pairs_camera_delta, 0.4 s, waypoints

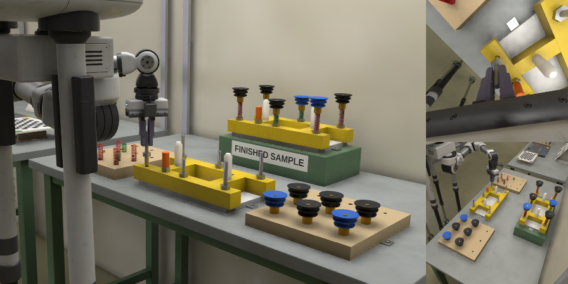R -187 -1 1502, -3 98 21, 92 -6 38, 9. Base. Camera 407, 2 -98 -21

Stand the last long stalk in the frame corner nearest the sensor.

position x=+0 y=+18 z=+4 rotation rx=+0.0 ry=+0.1 rz=+0.0 grip=-9 | base forward=+0 left=+0 turn_left=+0.0
